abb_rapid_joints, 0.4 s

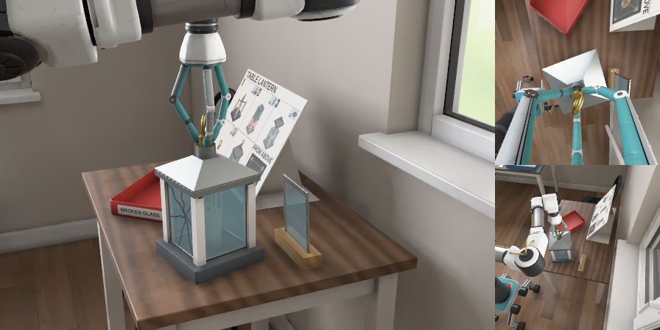R joints 54 101 -54 122 95 -86 147, 367 -540 258, 0 1 -100, -55 -84 0, 19, tips 0 -15 198, 13 8 199, -16 8 199. Torso joints 383. Base. Camera -696 -254 605, 89 -31 -35, -33 -94 -1
MoveAbsJ [54.0,100.8,-53.9,122.3,95.1,-86.0,146.8], vmax, fine, tool0;
g_MoveTo 19.1;
Set_thumb [0.0,-14.7,198.4];
Set_index [13.3,8.3,198.8];
Set_middle [-15.6,7.7,199.2];
Set_torso [383.5];
Set_base [0.0,0.0,0.0];

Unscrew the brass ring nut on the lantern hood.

MoveAbsJ [56.8,100.4,-56.4,122.3,94.6,-86.6,95.3], vmax, fine, tool0;
g_MoveTo 3.8;
Set_thumb [0.0,1.0,192.5];
Set_index [-8.3,-5.4,189.1];
Set_middle [9.4,-5.3,188.2];
Set_base [0.0,-0.1,0.0];
